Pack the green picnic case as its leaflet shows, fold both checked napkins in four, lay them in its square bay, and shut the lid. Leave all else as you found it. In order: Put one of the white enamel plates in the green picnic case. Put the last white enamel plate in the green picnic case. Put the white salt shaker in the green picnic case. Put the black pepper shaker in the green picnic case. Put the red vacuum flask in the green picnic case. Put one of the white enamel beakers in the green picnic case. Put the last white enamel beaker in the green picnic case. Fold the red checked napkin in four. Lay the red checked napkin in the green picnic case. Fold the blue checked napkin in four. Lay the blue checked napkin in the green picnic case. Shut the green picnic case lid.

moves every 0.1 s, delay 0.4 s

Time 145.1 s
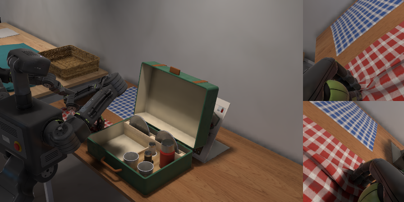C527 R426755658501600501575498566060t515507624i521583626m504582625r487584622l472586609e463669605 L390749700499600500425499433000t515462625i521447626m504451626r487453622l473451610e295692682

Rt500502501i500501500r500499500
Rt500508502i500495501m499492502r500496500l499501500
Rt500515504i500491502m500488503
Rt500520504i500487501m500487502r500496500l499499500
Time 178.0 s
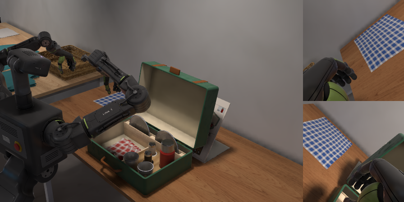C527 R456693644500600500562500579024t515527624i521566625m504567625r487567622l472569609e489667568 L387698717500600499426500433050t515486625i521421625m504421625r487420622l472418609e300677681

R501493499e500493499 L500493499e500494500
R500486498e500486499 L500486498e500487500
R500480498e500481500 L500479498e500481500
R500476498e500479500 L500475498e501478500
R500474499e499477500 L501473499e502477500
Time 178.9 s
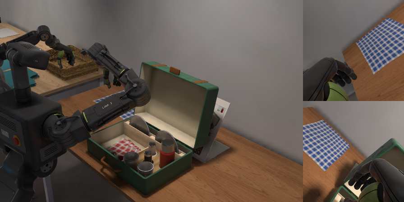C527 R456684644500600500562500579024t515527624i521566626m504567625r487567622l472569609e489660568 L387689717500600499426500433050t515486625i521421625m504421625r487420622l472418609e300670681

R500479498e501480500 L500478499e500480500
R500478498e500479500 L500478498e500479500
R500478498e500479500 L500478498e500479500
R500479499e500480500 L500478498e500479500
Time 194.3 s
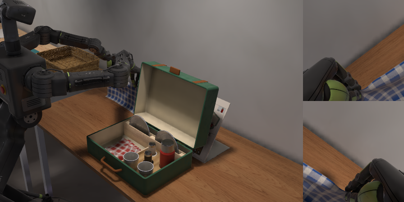C527 R482716713501600501574499567000t516537626i523549625m504551626r487547621l472549609e464665619 L445716754501600501426502433000t515461626i521449626m504452626r487453622l473451610e350656741

R476531479507500492500 L477531479507500492500e485522505
R476529478506500493500 L476529478506500493500
R476526478506500494500 L477526477506500493500
R476527477505500494500 L476527478506500494500
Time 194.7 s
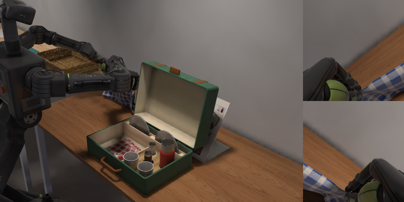C527 R474720706510599509574487566000t516537626i523549625m504551626r487547621l472549609e467666610 L437720746510599509426513434000t515461626i521449626m504452626r487453622l473451610e342656744

R476527477505500494500 L476526478506500494500
R475526478505500494500e495523493 L476526478506500494500e493524498
R475526478505500494500e494522494 L476526477506500494500e496524497
R477522479505500495500e494521495 L477523478505500494500e496523496
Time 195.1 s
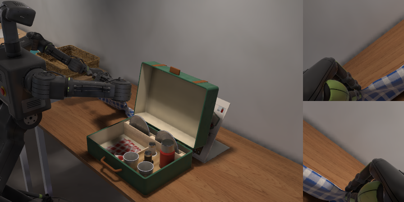C527 R464733697520596518572473564000t516537626i523549625m504551626r487547621l472549609e468675604 L427733737520596518429527435000t515461626i521449626m504452626r487453622l473451610e335666746

R478520479504500496500e494520495 L478520479504500496500
R480515481 L480515482502500498500
R483511484501500499500 L483511484
R487507489 L487508488
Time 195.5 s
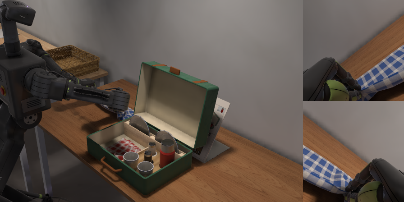C527 R454744688529592526569462562000t516537626i523549625m504551626r487547621l472549609e466685600 L417744729529592526432539438000t515461626i521449626m504452626r487453622l473451610e331676745

R492505492 L492504492
R495502496 L496501496
hold
hold
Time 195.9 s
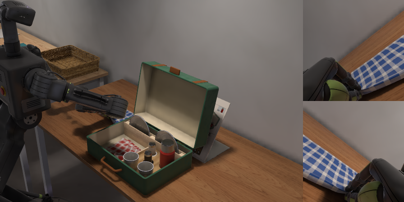C527 R447750682531591529567458560000t516537626i523549625m504551626r487547621l472549609e464693598 L410750722531591528433542439000t515461626i521449626m504452626r487453622l473451610e329684743

hold
L500499499
R500499499
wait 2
R500500500
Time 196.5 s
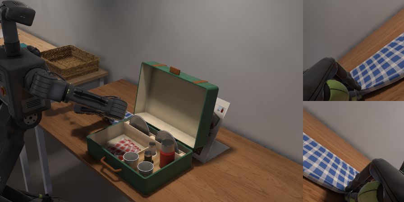C527 R445751680531591528568458560000t516537626i523549625m504551626r487547621l472549609e463694597 L408751720531591528433542439000t515461626i521449626m504452626r487453622l473451610e329686743

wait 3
Ri497489496 Lt501479492i499511496m500506497r500499500l500499500
Rt500512495i498499499m500501498r499508502l498507501 Lt501489496i500502499m499497499r499492501l498492501
Rt499492499i500516502m500512500r499517502l497518502 Lt500509499i500485501m499482500r498478501l497479502
Rt500479499i500527501m500525501r498530501l500529500 Lt499523499i500473500m500473500r498468501l499473500
Rt500475500i500526500m500520500r501520499 Lt500526500i499474499m501479500r500479500l501480499
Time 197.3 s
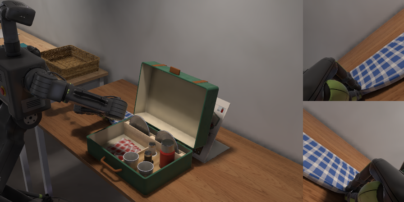C527 R445751680531591528568458560000t516537626i522549625m504551626r487547621l472549609e463694597 L408751720531591528433542439000t515461626i521449626m504452626r487453622l473451610e329686743

Rt500484499i500517498m500514499 Lt500517499m501485499r502491498
Rm500508499r502506499l502505499 Li500495499r502497498l502494499
Rt500499500m500505500 Lr501497499l501496499
hold
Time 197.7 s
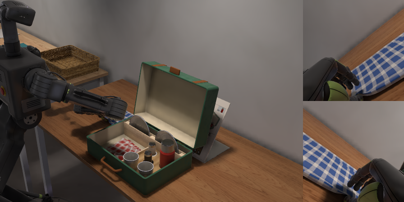C527 R445751680531591528568458560029t515525625i521568627m504569626r485571623l470573611e463694597 L408751720531591528433542439029t515475625i521430627m503431626r485426623l471427611e329686743

hold
hold
hold
hold
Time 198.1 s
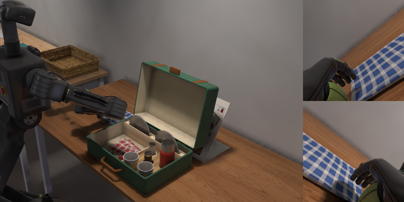C527 R445751680531591528567458560050t515514624i521580625m504579625r488579622l473581609e463694597 L408751720531591528433542439050t515486624i521421625m504421625r487421621l472419610e329686743

hold
R500497499 L499498499
R500491499 L499492499
R500484499500499500500e504490501 L499483500
R499476501499496500500e507483499 L499470501499500501500e496481506
R498471505498491501500e510477495 L498458503498500503500e493471508
R497475510496482503500e512470489 L497449507495500506500e486462509
R497484515493474504500e512466486 L495446511492500509500e480456508
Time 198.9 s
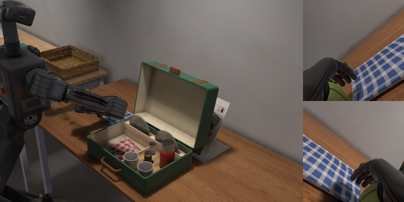C527 R445749680531591529567458561050t515514624i521580625m504579625r488580622l473582609e463694597 L408749720531591528433542439050t515486624i521421625m504421625r487420622l472418609e329685743

R496490519492467505500e510463488 L493443513490500512500e477452505
R495494521491463505500e508460496 L492442514488500513500e477454501
R495496521490462504500e505455511 L493444513488500513500e480459499
R494496522491463502500e499446529 L493449512489500511500e484467497
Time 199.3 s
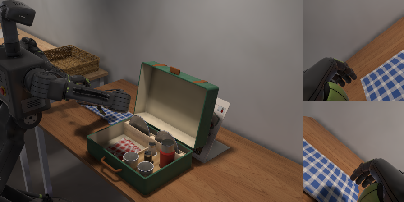C527 R444739683523593529555463575050t515514624i521580625m504579625r488580622l473582609e467684595 L407731722525594523430534437050t515486624i521421625m504420625r487420622l472418609e325674746

R494495521492466501500e491437543 L494463508492501508500
R494495519492469500500e477432559 L496477505495500506500
R497495517494475499500e466438563 L497486502497500504500
R499494513496482498500e470461546 L498493500
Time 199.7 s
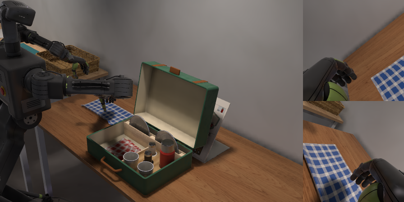C527 R442738691506597523516476596050t515514624i521580625m504579625r488580622l473582609e471667595 L404710728510599510426514434050t515486624i521421625m504420625r487420622l472418609e315655747

R499496508497486499500e482485526
R497499504496486499500e488496519
R498499505496487498500e490500517
R498499507496488498500e491503516
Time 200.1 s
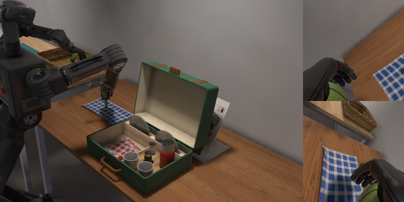C527 R440737700498599512469488594050t515514624i521580625m504579625r488580622l473582609e462641617 L402698730501600501425501434050t515486624i521421625m504420625r487420622l472418609e313648746

R497502509496486498500e492509517
R495506510496482498500e492516519
R496509507497486499500e495518515
R498510503498493499500e499516508
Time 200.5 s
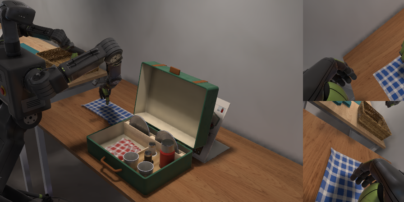C527 R439736702498600507453493588050t515514624i521580625m504579625r488580622l473582609e456637626 L402698730500600501425501434050t515486624i521421625m504420625r487420622l472418609e313648746

R500506500e501510503
Re501505501
R500499499501500500500
hold
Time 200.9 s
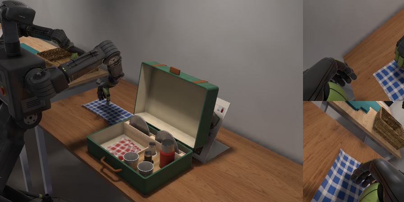C527 R437739706500600500434500575050t515514624i521580625m504579625r488580622l473582609e453642633 L402698730500600501425501434050t515486624i521421625m504420625r487420622l472418609e313648746

hold
hold
hold
L501499498
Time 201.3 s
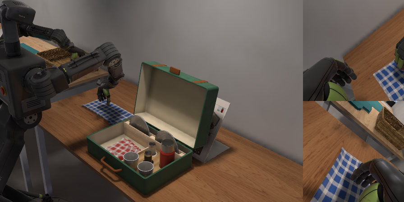C527 R437741706500600500433500574050t515514624i521580625m504579625r488580622l473582609e454644633 L402698730501600501425501434050t515486624i521421625m504420625r487420622l472418609e313648746

hold
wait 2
R500500499
R501506501500499500500
R502513503
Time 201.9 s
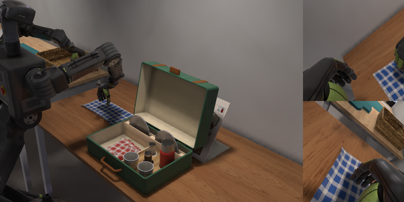C527 R437741707500600500433500574050t515514624i521580625m504579625r488580622l473582609e454644633 L402698730500600501425501434050t515486624i521421625m504420625r487420622l472418609e313648746

R503517504500499500500
R504518505500499500500
R504518506500498500500
R503518506
R503516504501499500500
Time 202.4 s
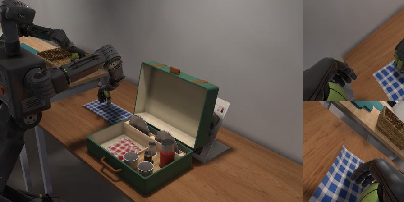C527 R438744708500600500432500574050t515514624i521580625m504579625r488580622l473582609e454647635 L402698730501600501425501434050t515486624i521421625m504420625r487420622l472418609e313648746

R502514503
R501509501
R500505499500500499500
hold
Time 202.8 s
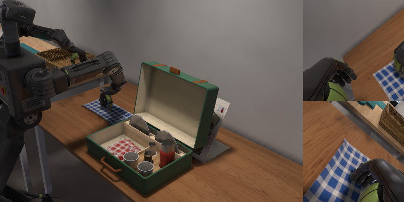C527 R440753711500600499431500572050t515514624i521580625m504579625r488580622l473582609e452656638 L402698730501600501425501434050t515486624i521421625m504420625r487420622l472418609e313648746

R501504498
R501503498
Rt498502500
Ri500500501
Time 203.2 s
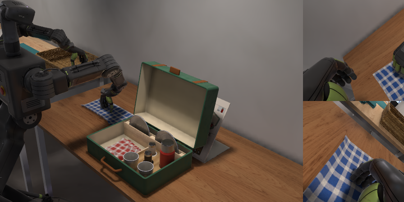C527 R440755712500600500431500572051t516513624i521580625m504579625r488580622l473582609e451660639 L402698730501600501425501434050t515486624i521421625m504420625r487420622l472418609e313648746

Rt498503500
Ri500499500m500502501
hold
Rt500506500i500494500m500496501r500495500l500495500
Rt500505500i500495500m500495500
R500502497t500505500i500495500r500495500l500496500
Rt500505500i500494500m500495500r500495500l500496500
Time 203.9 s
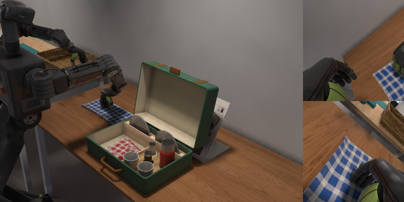C527 R440755712500600500430500572049t515514625i521579626m504579625r488580622l473582609e451660639 L402698730501600501425501434050t515486624i521421625m504420625r487420622l472418609e313648746

R500502497500500501500m500495500r500495500l500496500
R500503497t500505500i500494500m500495500r500495500l500495500
Rt500506500i500494500m500495500r500495500l500495500
Ri500494500m500495500r500495500l500495500
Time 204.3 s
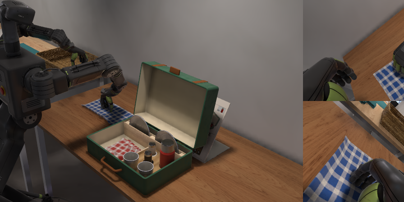C527 R440755712500600500430500572042t515517625i521574626m504574625r488574622l473576609e451660639 L402698730501600501425501434050t515486624i521421625m504420625r487420622l472418609e313648746

R500502498t500507499i500493499m500495500r500495500l500495500
Rt501507499i500493499m500495500r500495500l500495500
Rt501507500i500494500m500495500r500495500l500495500
R499502498i500496500m500495500r500495500l500495500
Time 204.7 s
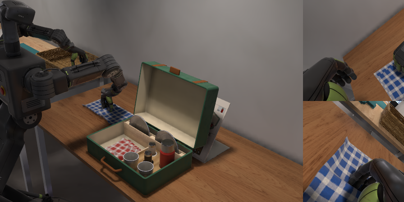C527 R440755712500600500430500572033t514520625i521568626m504568625r488567622l473570609e452660639 L402698730501600501425501434050t515486624i521421625m504420625r487420622l472418609e313648746

Rt500501500i500495500m500495500r500495500l500495500
Ri500494500m500495500r500494500l500495500
Ri500495500m500495500r500494500l500495500
Ri500494500m500495500r500494500l500495500
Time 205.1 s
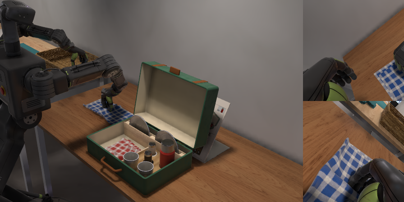C527 R441755712500600500430500572022t515524625i521561626m504561625r488561622l473564609e452660639 L402698730501600501425501434050t515486624i521421625m504420625r487420622l472418609e313648746

Ri500493499m500495500r500494500l500495500
Ri500493499m500495500r500494500l500494500
Ri500494498m500495500l500494500
Rt501506500i499498500m499500500
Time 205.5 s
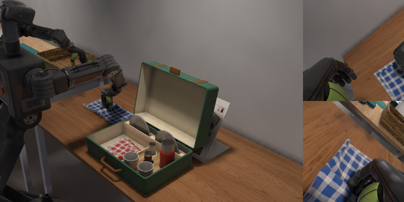C527 R440755712500600500430500572017t515523625i521555626m504555625r488554622l472557609e451660639 L402698730501600501425501434050t515486624i521421625m504420625r487420622l472418609e313648746

Rt501514498i499496499m500498499
Rt502520495i499494497m500497498
Rt502521494i499491497m500495498
hold
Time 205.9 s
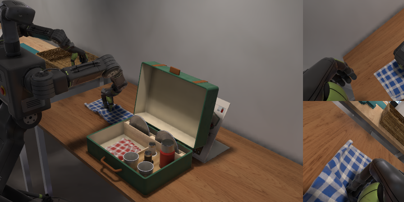C527 R440755712500600500430500572008t514524625i521546624m504549625r488547622l472550610e452661639 L402698730501600501425501434050t515486624i521421625m504420625r487420622l472418609e313648746

hold
Rt501518494i499491496m501495498
hold
hold
